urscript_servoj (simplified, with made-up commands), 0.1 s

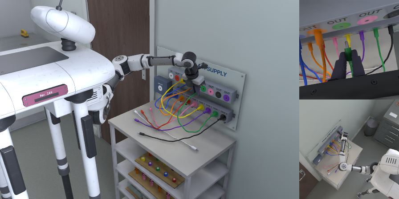R joints -38 103 79 98 -85 -89 -63, 812 -112 262, 38 1 -92, 2 -100 0, 13. Torso joints 654. Base. Camera -256 -932 924, 59 66 -47, 75 -66 0
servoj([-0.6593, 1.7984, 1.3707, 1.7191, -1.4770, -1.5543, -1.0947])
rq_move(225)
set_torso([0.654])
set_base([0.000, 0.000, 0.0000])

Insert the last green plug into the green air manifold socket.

servoj([-0.6412, 1.8001, 1.3679, 1.6703, -1.4706, -1.5501, -1.0562])
rq_move(255)
